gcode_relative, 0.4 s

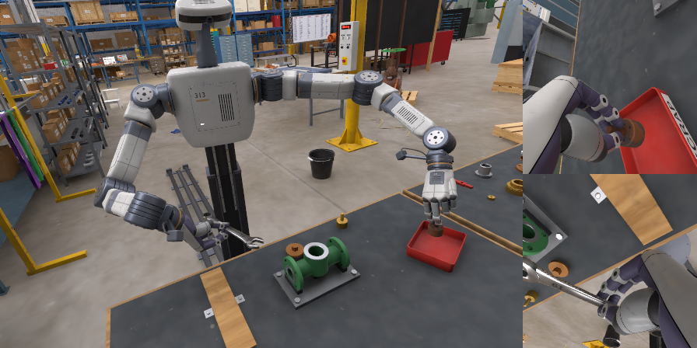R 502 -50 1027, -40 90 -18, 6 -17 -98, 0, tips 15 39 124, 24 53 125, 6 54 124, -10 43 56, -22 42 51. L 603 535 976, 22 17 -96, -64 77 0, 2, tips 15 -37 124, 24 -53 125, 6 -56 125, -10 -42 56, -22 -41 51. Base. Camera 1121 -59 1492, -87 17 -45, 24 97 -9

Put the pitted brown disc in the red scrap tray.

T1 M100 (middle) -0.6 -0.4 -1.3
T2 G91 G1 X-0.2 Y5.3 Z-2.0 A0.5 B-0.1 C0.8 S0.0
T2 M100 (thumb) -1.4 0.9 -0.2
T2 M100 (middle) -0.4 1.0 -0.4
